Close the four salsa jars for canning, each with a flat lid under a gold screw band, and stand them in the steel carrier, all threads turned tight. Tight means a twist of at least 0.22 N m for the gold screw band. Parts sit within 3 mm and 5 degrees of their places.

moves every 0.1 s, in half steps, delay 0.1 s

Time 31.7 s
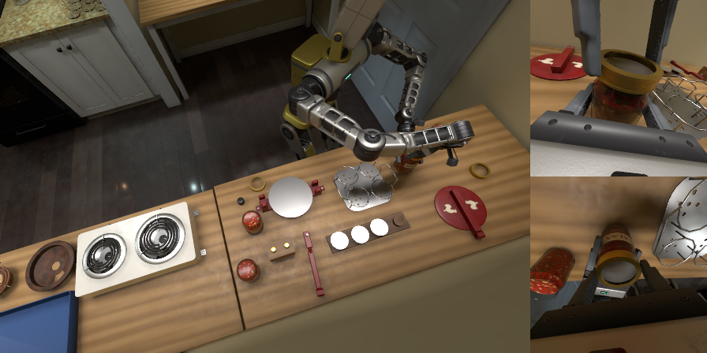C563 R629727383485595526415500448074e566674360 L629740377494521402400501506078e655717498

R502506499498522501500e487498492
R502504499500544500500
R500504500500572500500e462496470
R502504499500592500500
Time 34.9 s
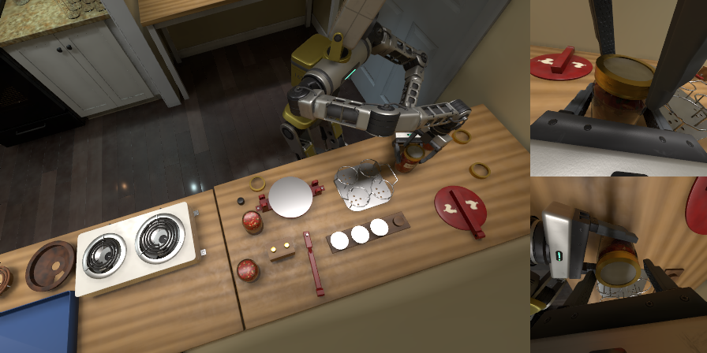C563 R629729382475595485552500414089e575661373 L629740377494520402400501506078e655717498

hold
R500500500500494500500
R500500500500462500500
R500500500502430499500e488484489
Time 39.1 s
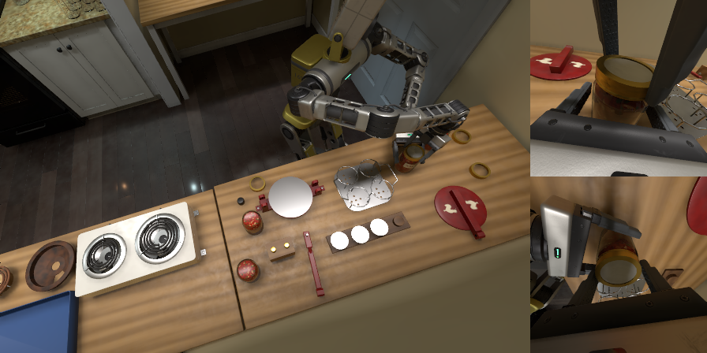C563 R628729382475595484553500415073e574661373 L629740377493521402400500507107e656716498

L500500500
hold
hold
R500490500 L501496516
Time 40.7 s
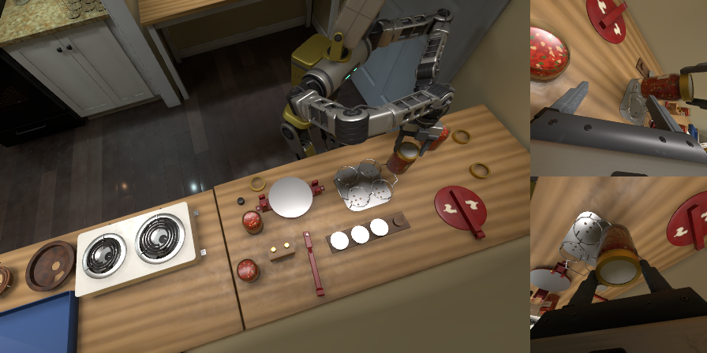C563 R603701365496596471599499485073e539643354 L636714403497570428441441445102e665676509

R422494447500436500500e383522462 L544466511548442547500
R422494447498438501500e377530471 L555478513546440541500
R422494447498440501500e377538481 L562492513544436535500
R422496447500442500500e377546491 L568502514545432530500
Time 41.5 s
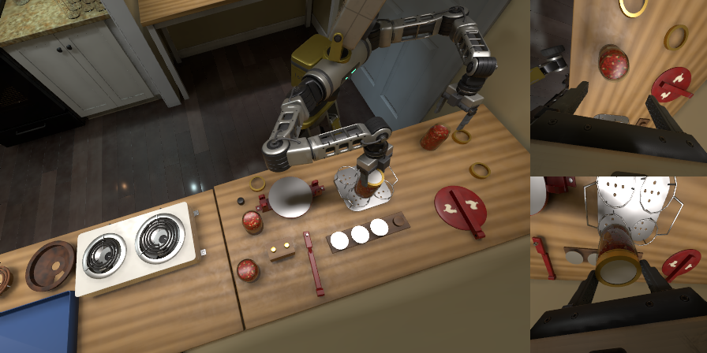C563 R573706343520595477575500566073e491661347 L662713408499599487549489413102e664664487

R498540501501482502500 L520550508526458502500
R500520503500492500500 L503534505514476500500
R501504502 L500514503504490499500
R498498501500498500500
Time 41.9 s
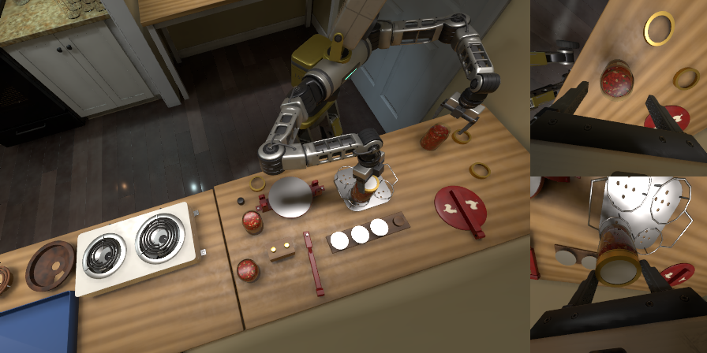C563 R573712343522595479569500572073e489664347 L664720409500600500566501425102e664666481

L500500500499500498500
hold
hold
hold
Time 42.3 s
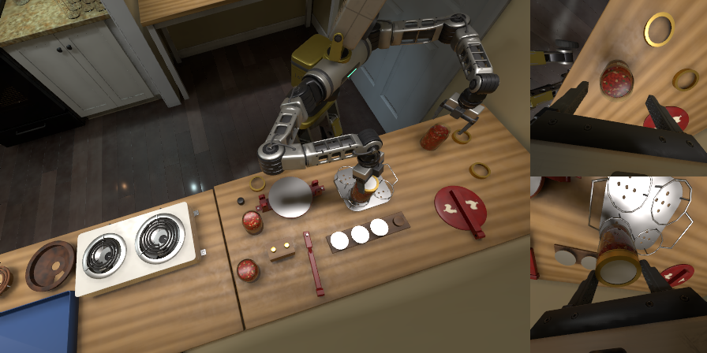C563 R572712343522595480569500573073e489664347 L664721409500600500567500426102e664666481

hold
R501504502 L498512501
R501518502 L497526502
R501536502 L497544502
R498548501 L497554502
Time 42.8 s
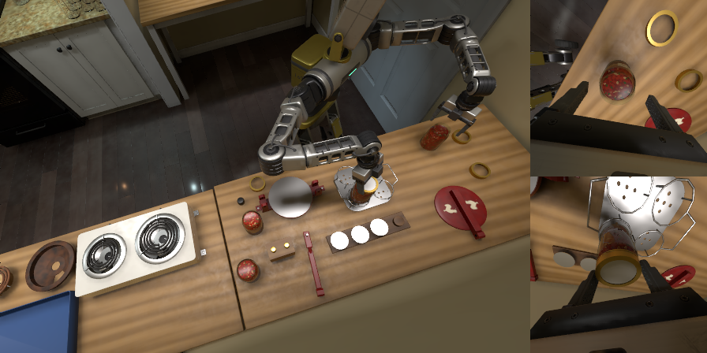C563 R573717343522595479569500573073e489666347 L664726409500600500567500425102e664669482

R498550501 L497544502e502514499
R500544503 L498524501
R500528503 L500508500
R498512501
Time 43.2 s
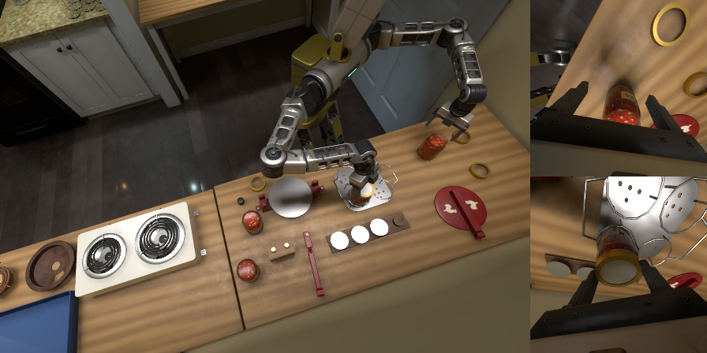C563 R573728343522595479569500573073e489669346 L664733409500600500567500425102e664671481

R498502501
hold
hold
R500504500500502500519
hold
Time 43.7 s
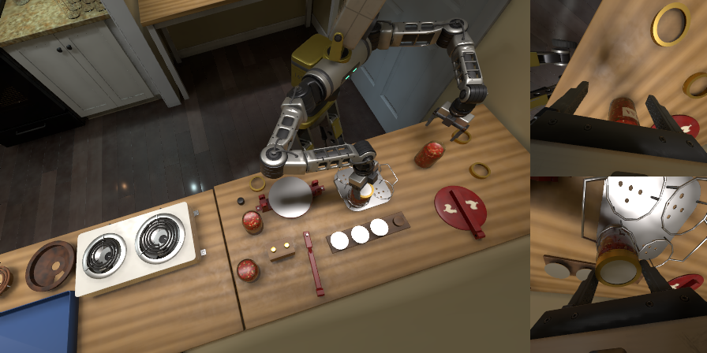C563 R573728343522595479569500573073e489669346 L664733409500600500567500425102e664671481

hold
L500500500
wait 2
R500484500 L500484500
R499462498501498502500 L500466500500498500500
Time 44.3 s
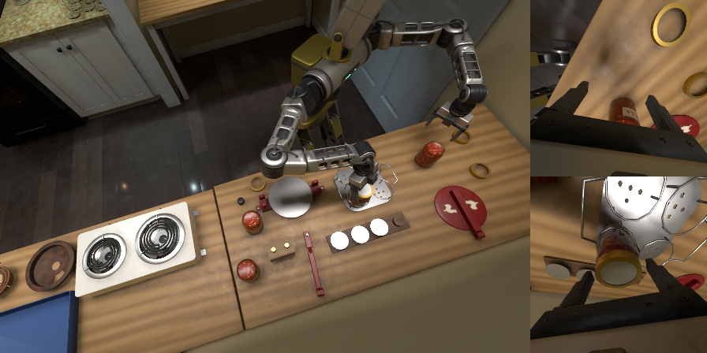C563 R573728343521595479569500572092e489669346 L664732410500600500567500425102e664670481

R497436485503496505500 L504436502500490500500
R496422463505492507494e501470504 L515424504500478500492
R492444430507490510500e510478500 L549464507500450500500
R490476398508488514500e523490494 L584518512501422502500
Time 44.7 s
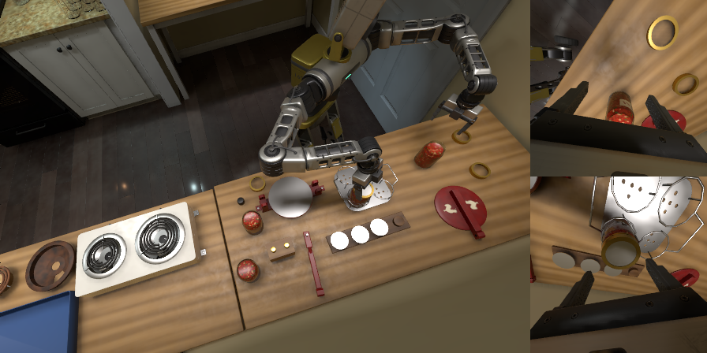C563 R572716339520596482567500574087e489665347 L665720410501600500573499431098e664666482

R488506384509486516500e532496490 L595548514501408502500
R488524389510484515500 L586552515500404500500
R488558413510484515500 L581550514499404498500e501522492
R491592438509484513500 L580556513500406500500e497520482
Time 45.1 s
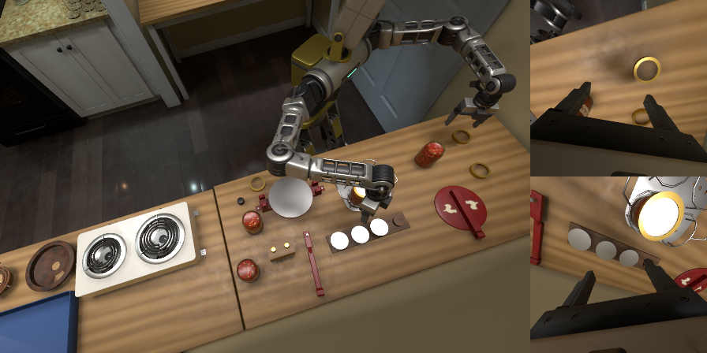C563 R570715316510599491558501581086e496664345 L684727413499600500600501491094e664670482

R494608463508486511500 L574564512500412500500
R496606481507490510500 L561568511500422497500
R497580492505492507500 L535556508500446497500
R499550498502496503500e515510497 L511540502500470500500
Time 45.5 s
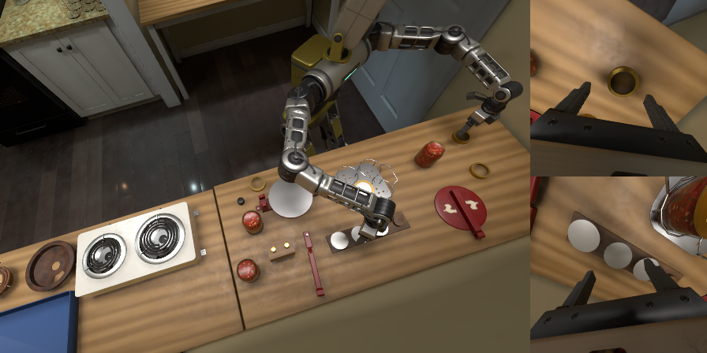C563 R568739306501600500549500587086e506672342 L701743416500600500580500560094e664678477

R500522500 L502520499500488500500
R500506500
L500500500499500498500
hold
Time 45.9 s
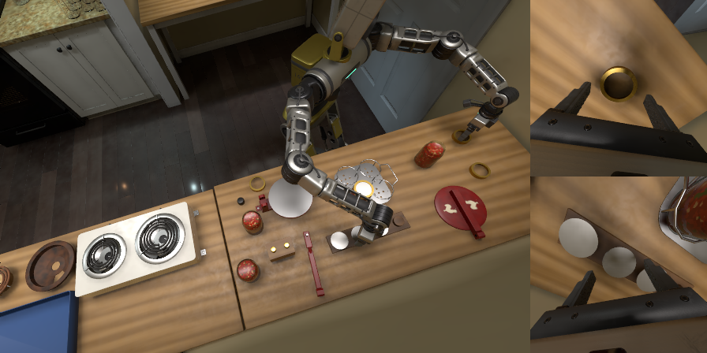C563 R568743306500600500548500588086e507672342 L701747416500600500575500567094e663679476

hold
R500500500
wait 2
R500508500 L498510501
R501516502 L498520501
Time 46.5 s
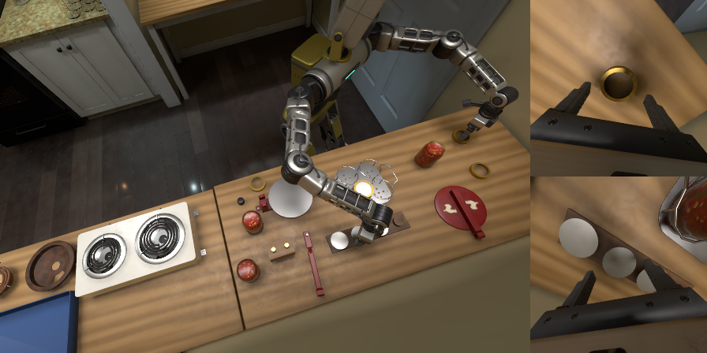C563 R568743306500600500548500588086e507672342 L701747416500600500574500567094e663679476

R501526502 L498534501
R501532502 L498542501
R500526500 L498534501
R502514499 L500518500
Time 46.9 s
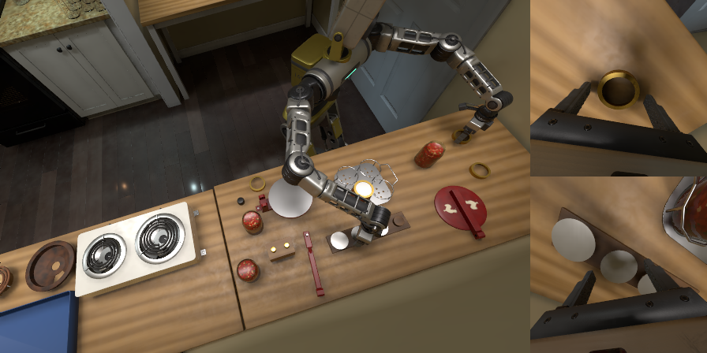C563 R568749306500600500548500588086e508674341 L701755417500600500574500567094e663683476

R500506500 L500508500
hold
hold
R500500500500500500475 L500500500500500500466
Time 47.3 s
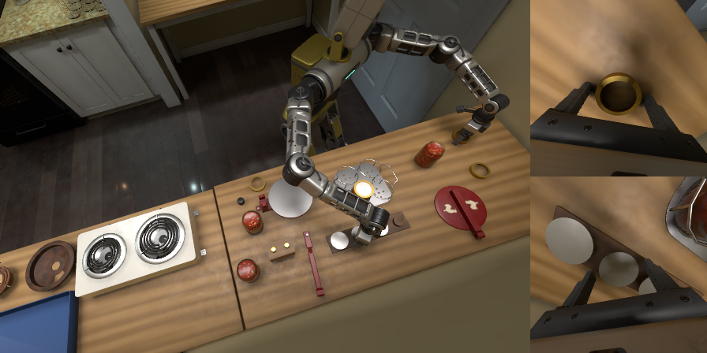C563 R568751306500600500548500588086e508675341 L701756416500600500575500567094e663684476

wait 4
R500500500500500500495
hold
hold
R500484500500498500500
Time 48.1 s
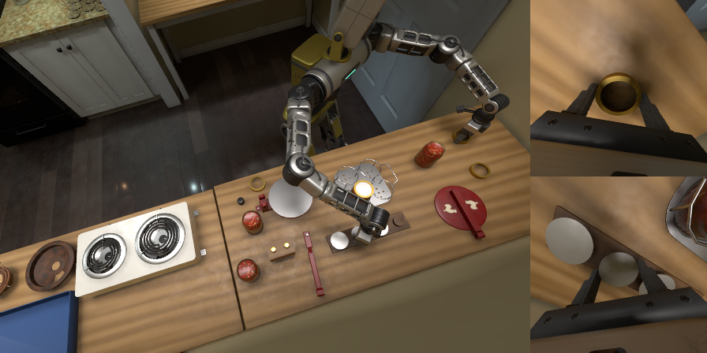C563 R568751306500600500548500588066e508675341 L701756417500600500574500567073e663684476

R505468504500496500500
R523454523500484500500
R544448545500472500500
R561448563498462501500e527472501
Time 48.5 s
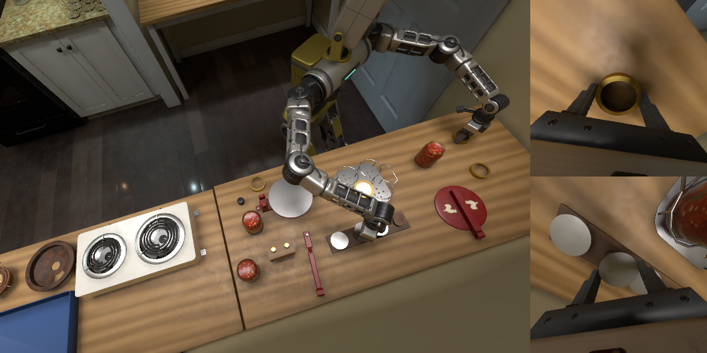C563 R572743310501600500540500592066e508673341 L701756416500600500574500567073e663684476

R570456573501454502500e540472501
R575462577501450502500e550480502
R578464577500446500500e554482504
R578464577500442500500e559478508
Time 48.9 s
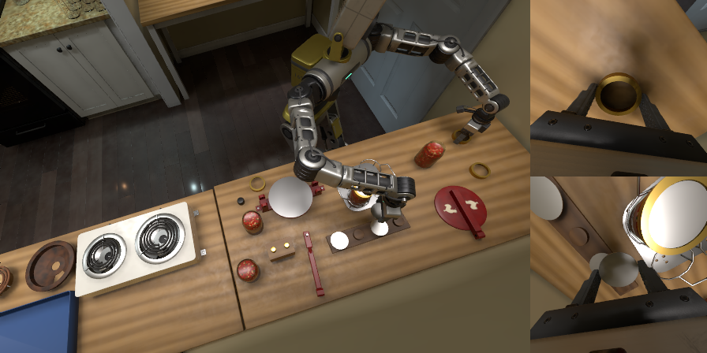C563 R587733326500600500505500600066e516667342 L701756416500600500574500567073e663684476

R578464580500440500500
R578466580502440499500
R576466578502438499500
R576466578500436500500e576484525
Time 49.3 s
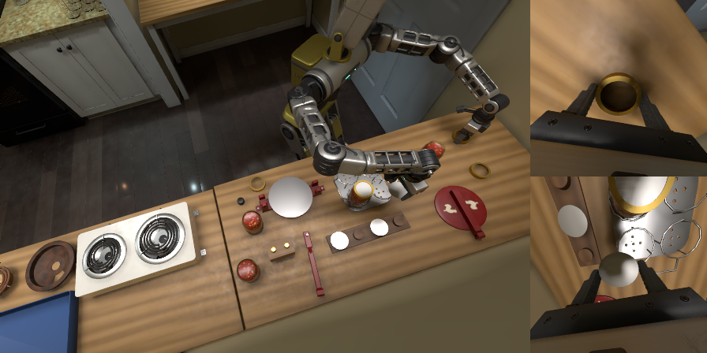C563 R605725344500600500460500591066e531664344 L701756417500600500574500567073e663684476

R578466580500436500500e581484532
R578466577500438500500e580488537
R578468577500440500500e580490544
R579468579500440500500e578490553
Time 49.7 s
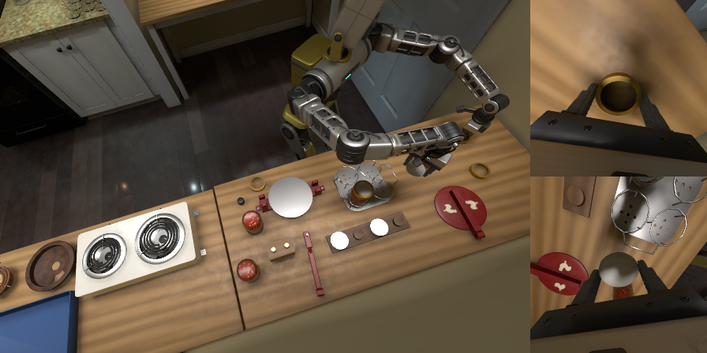C563 R624717364499600500418500557066e553660354 L701756416500600500574500567073e663684476

R578468580500442500500e578492560
R578468580500446497500e578494567
R578470577500452497500e575498577
R574476575500458500500e571504587
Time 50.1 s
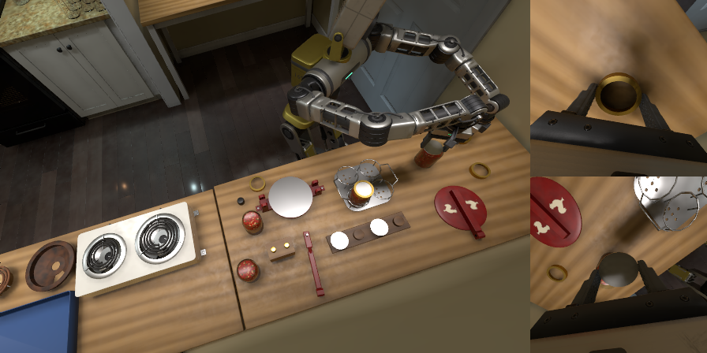C563 R642709382500600500402500519066e571659369 L701756416500600500574500567073e663684476

R567484568500464500500e563506590
R545498544499474498500
R521512520499486498500
R506514505 L499500498
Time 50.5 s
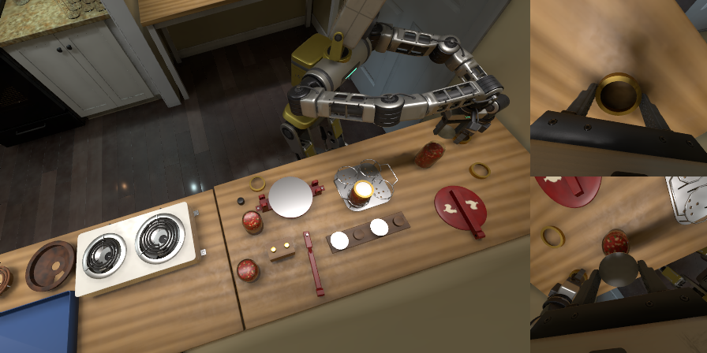C563 R652709392500600500400500498066e581661383 L701756417500600500574500567073e663684476

hold
R500500500
hold
hold
R501510494
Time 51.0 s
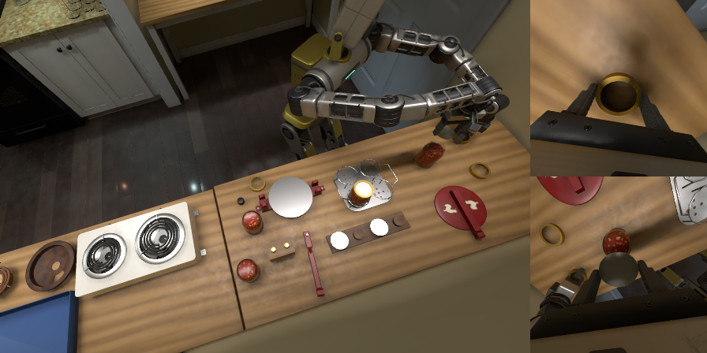C563 R652709392500600500400500498066e581661383 L701756416500600500574500567073e663684476

R500522490
R501542480
R499556474
R499560481
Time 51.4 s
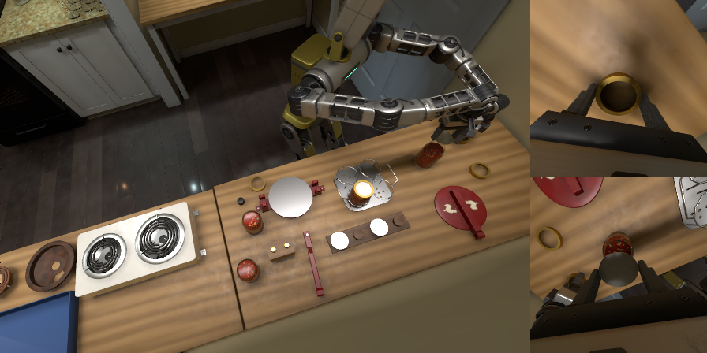C563 R652718388500600500400500498066e580666381 L701756416500600500574500567073e663684476

R500552493
R500536500
R500520500
hold
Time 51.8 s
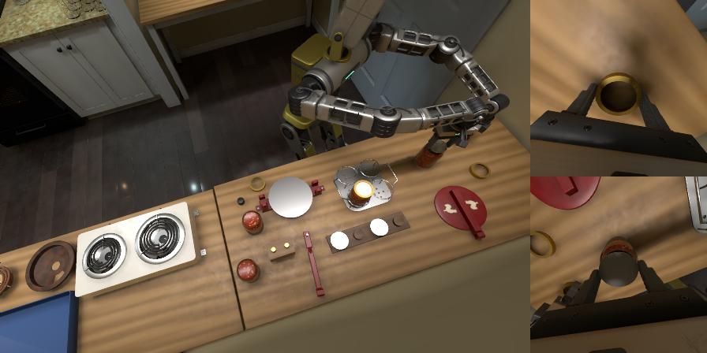C563 R652727388500600500400500498066e580670379 L701756416500600500574500567073e663684476

R500500500500500500520
R500500500
hold
hold
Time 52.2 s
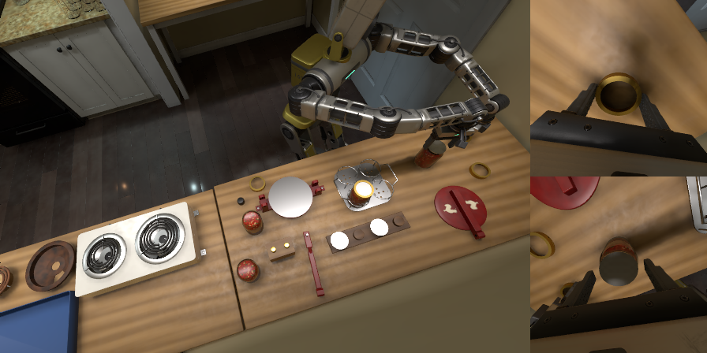C563 R652727387500600500400500498086e580670379 L701756416500600500574500567073e663684476

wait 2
R500488500 L500484500500498500500
R500472500 L500466500500490500500
R500452500e497472507 L500442500500460500500
R500440500e498466511 L500426500501430502500
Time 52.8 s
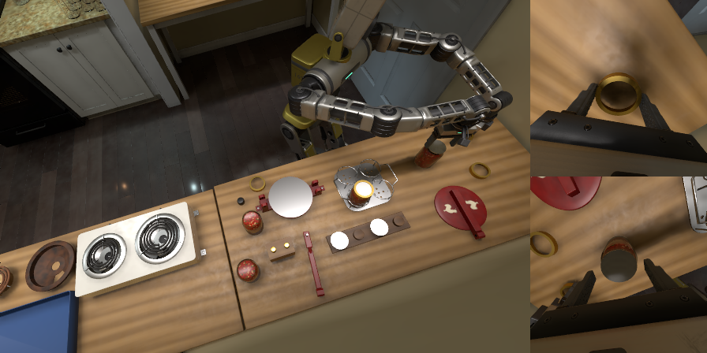C563 R652721387500600500400500498086e580667380 L701749416500600500564500577073e664680477

R500448500e501472512 L500420500501418502500
R500466500 L500426500500418500500
R500484500 L500444500500438500500e498464504
L500462500500464500500e499476498
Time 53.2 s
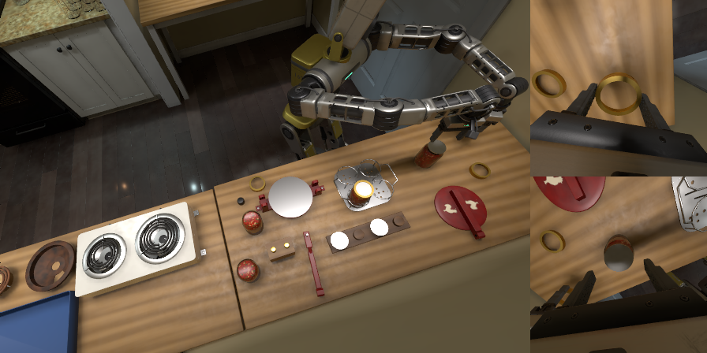C563 R652712387500600500400500498086e580663382 L701733416500600500513500599073e664672478

L499480498500484500500
hold
hold
R500500500
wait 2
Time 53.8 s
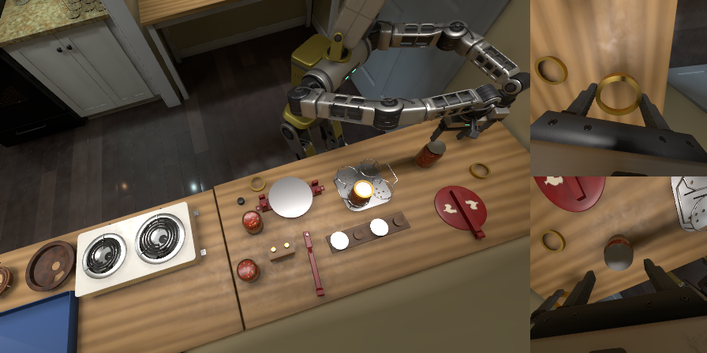C563 R652712387500600500400500498086e580663382 L701731416500600500506500600073e664671478

B496500500
B485500500
B470500500
B456500499
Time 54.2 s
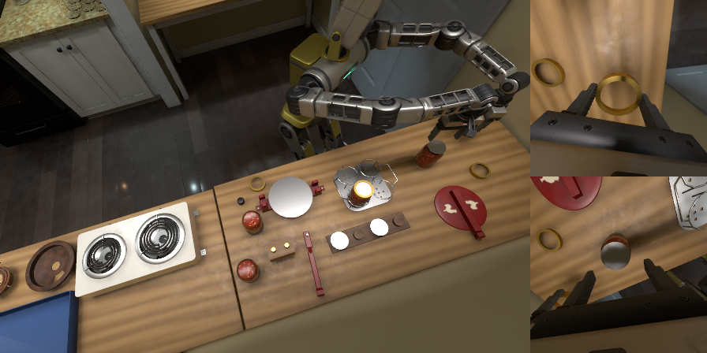C563 R647713391499600500400499498086e575663386 L696731420500600500506500600073e659671482

B447500499
B444500499
B447500500
B455500500
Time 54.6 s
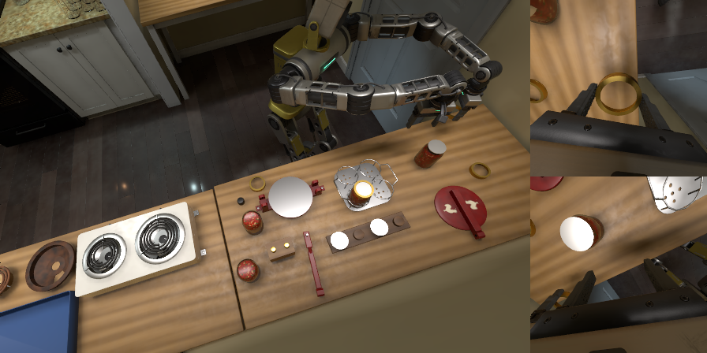C563 R629712408500600500400500498086e558663403 L678731437500600500506500600073e641671499

B467500499
B481500499
B495500504
B502500516
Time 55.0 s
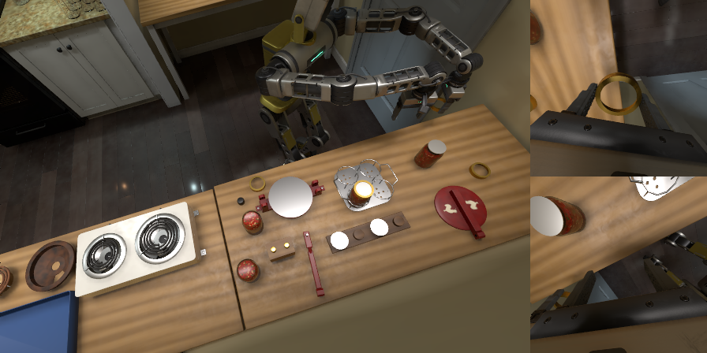C563 R622712415500600500400500498086e551663409 L671730444500600500506500600073e634671505

B502500533
R501500504500498500500 L501500504 B500500549
L500498507500498500500 B499500558
B500500560
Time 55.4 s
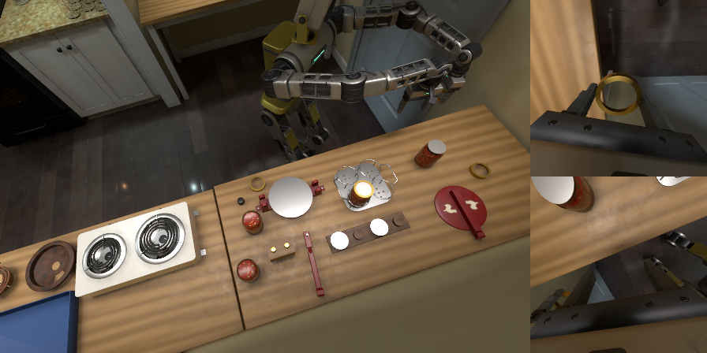C563 R632712431500600500401500484086e562663415 L677731466500600500492500600073e632671522

R502500499 B500500555
B500500544
B499500528
R499500498 L499500496 B501500511
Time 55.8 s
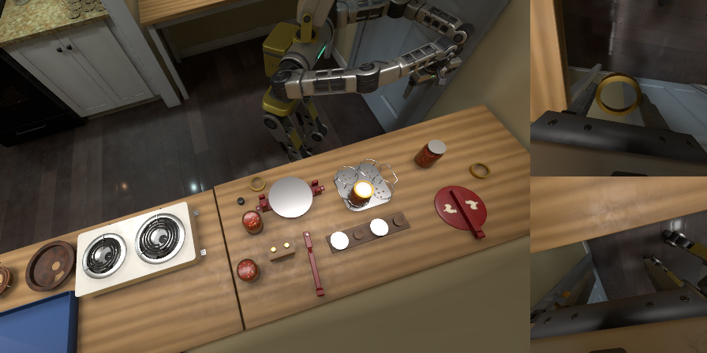C563 R640712447500600500405500470086e572663422 L679731489500600500478500598073e626671537

R499500496 B509500501
B522500498
B535500499
B547500501
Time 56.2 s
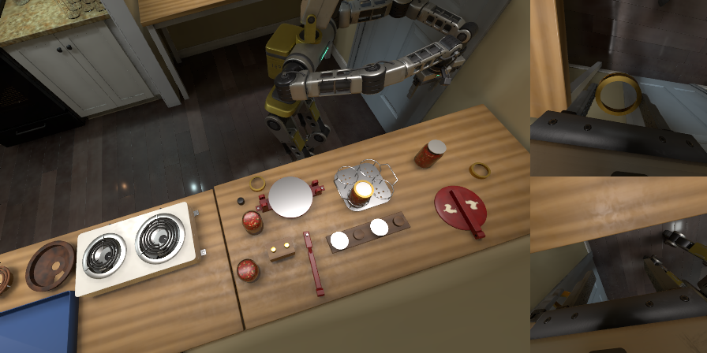C563 R647712443500600500405500470086e580663418 L687731484500600500478500598073e634671533

B555500501
B559500501
B558500501
B554500501
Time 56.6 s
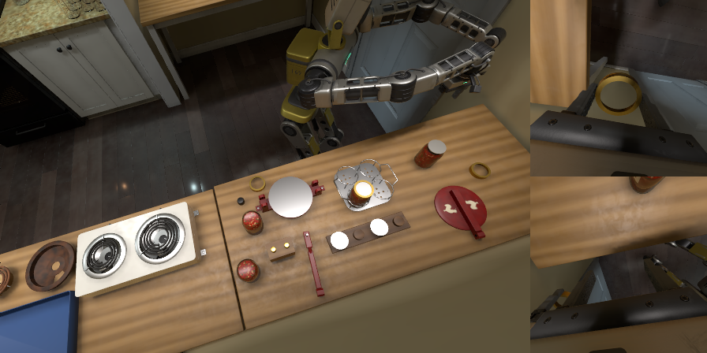C563 R671712431500600500405500470086e603663406 L710731473500600500477500597073e657671522

B547500500
B537500500
B524500500
B510500500
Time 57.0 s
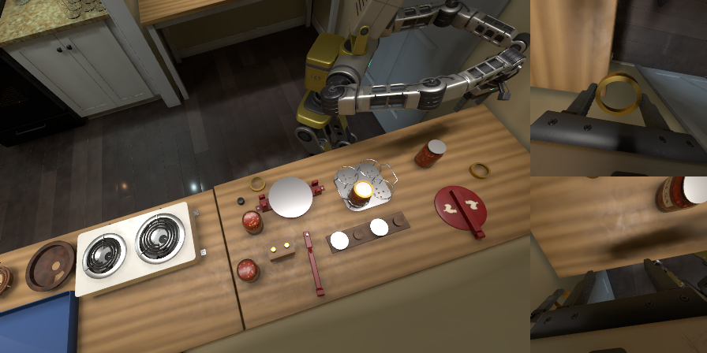C563 R685713424500600500405500470086e616663400 L724731465500600500477499597073e670671515

B501500495
B498500486
B499500475
R499502496 L499500496500502500500 B500500464
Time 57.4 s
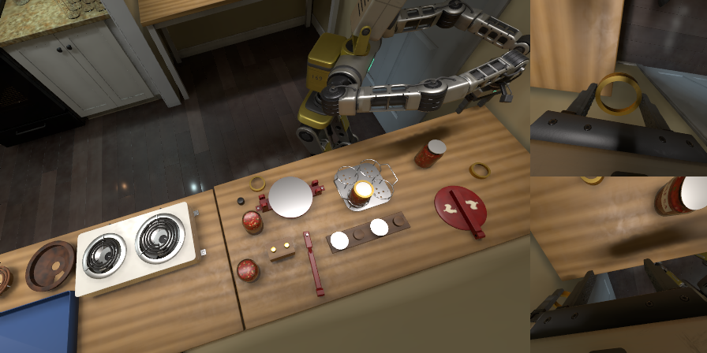C563 R684712419500600500404500474086e615663396 L724731458500600500481500598073e674671509

R499500496500502500500 L499500496 B500500454
B500500445
B501500438
L500500497 B501500432
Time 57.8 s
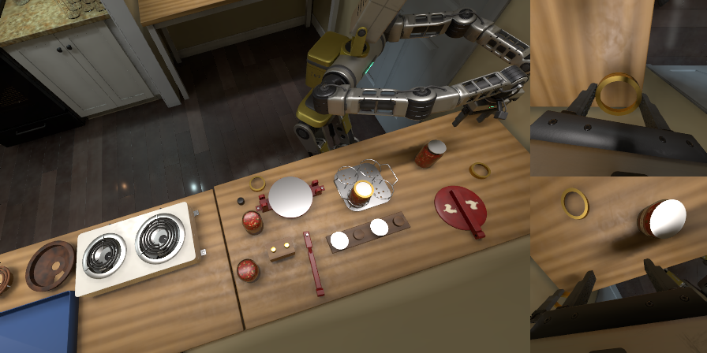C563 R674712399500600500400500491086e603663388 L720731431500600500499500600073e679671490

R499502498 B500500428
B500500425
B500500424
B500500424
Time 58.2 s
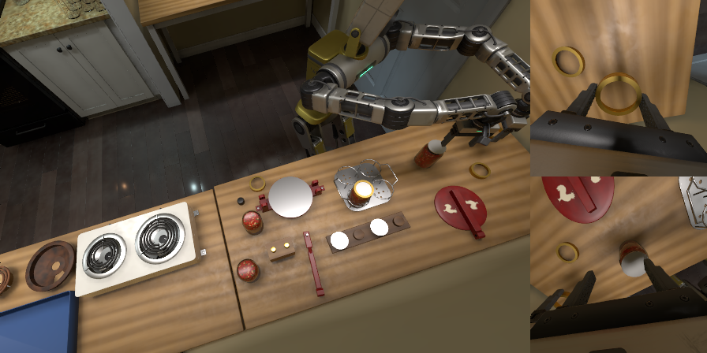C563 R655712375500600500401500514086e583663380 L708731395500600500522500598073e680671462

B500500426
B500500429
B500500434
B500500441
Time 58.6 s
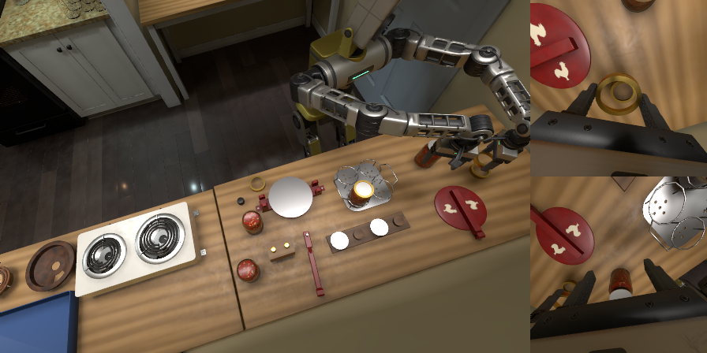C563 R632713356500600500407500535086e563663378 L688731365500600500543500590073e676671435

L501500502 B500500449
R501498502 B500500458
B500500468
R503500500 L501500502 B500500478
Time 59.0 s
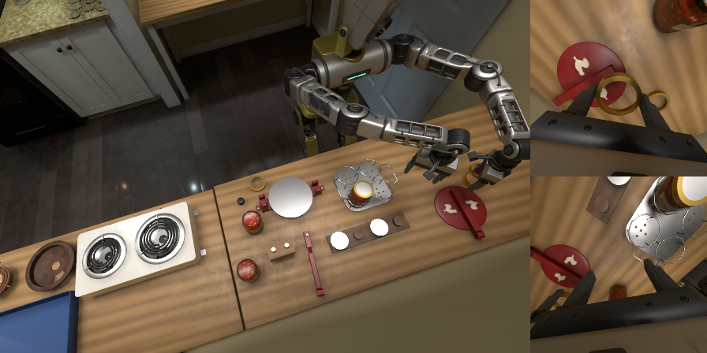C563 R616712348500600500412500548086e551663378 L673731349500600500555500584073e671671420

B500500489
R501500502 L504500502
R501500502
hold
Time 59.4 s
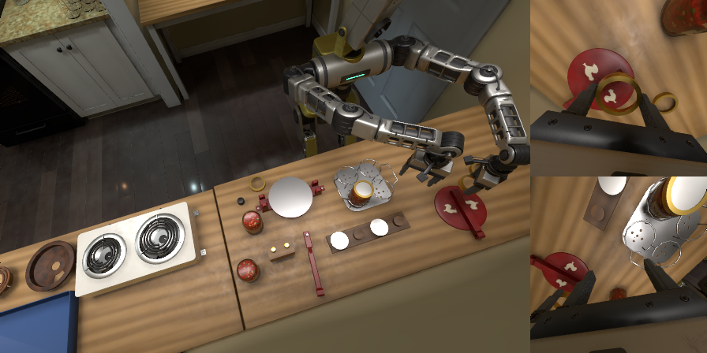C563 R614712347500600500413500549086e549663379 L671731347500600500556500583073e670671419

hold
R501500502 L500500500
R505506511497492495500
R510512525494484487524
R516516540488472479500
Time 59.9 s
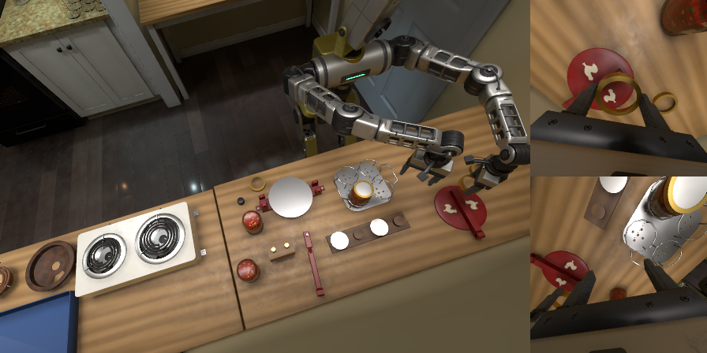C563 R615713349503600498411503546086e545663376 L671731347500600500556500583073e670671419

R522520553483462473500
R526522558477454470500 L496496508500494500500
R528524561469446466500e445502480 L489490520500486500500
R528522561462444466500 L481478543500468500500
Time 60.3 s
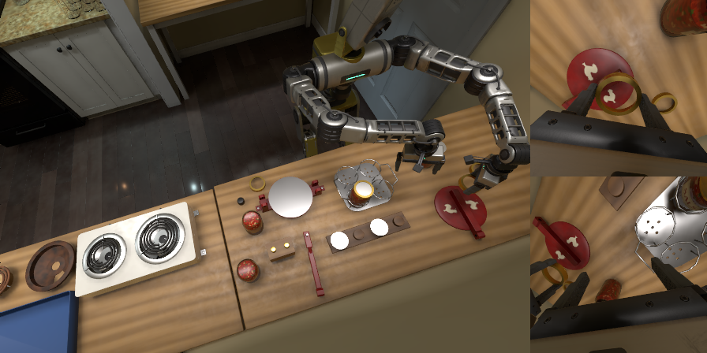C563 R619717358522597489405524520110e535663372 L671731347500600500555500584073e671671419

R527518559458446468500 L470466565500446500500
R527518559454448469500 L464460578500428500500
R527518557451452471500 L461458583501414502500e536472563
R526518555445456473500 L459458585501408502500e531472566
